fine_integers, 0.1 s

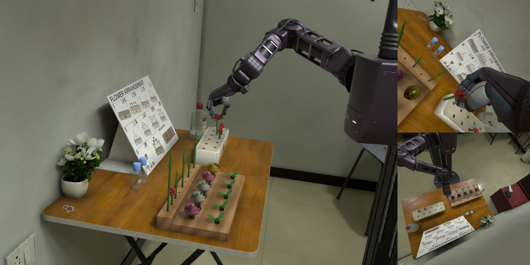R 479 -251 223, -4 -18 -98, 98 -19 -1, 13, tips 12 26 104, 20 53 105, 5 51 106, -9 36 47, -18 35 43. Base. Camera 559 1144 616, -1 -95 -31, -100 -1 7
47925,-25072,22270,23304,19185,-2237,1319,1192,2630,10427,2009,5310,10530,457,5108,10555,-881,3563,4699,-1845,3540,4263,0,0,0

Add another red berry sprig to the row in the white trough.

47372,-31447,21949,23269,19213,-2252,6,1236,3615,10157,1924,4837,10405,454,4574,10352,-899,3582,4683,-1804,3499,4290,-1,-14,-3
